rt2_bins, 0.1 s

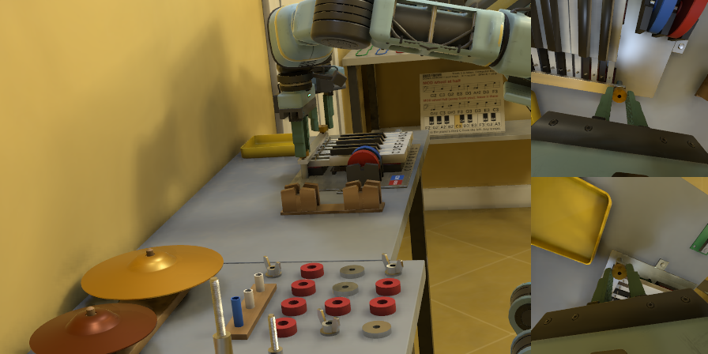R 544 -143 60, 0 0 -100, -80 -60 0, 24. L 542 74 60, 0 0 -100, 4 100 0, 23. Base. Camera 146 1732 468, 27 -93 -26, -96 -25 -11

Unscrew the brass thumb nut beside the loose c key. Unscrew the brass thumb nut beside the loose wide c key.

0 128 128 128 127 128 172 221 128 128 128 128 128 172 221 128 128 128
